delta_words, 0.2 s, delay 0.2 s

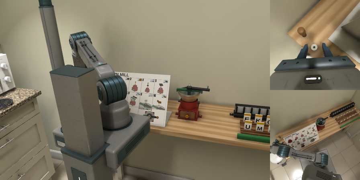R -262 682 1494, 56 79 25, 42 0 -91, 50. Base. Camera 727, -3 39 92, 100 6 0

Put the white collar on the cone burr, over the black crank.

R right 1 down 5 away 1 tipaway 0 B500500500
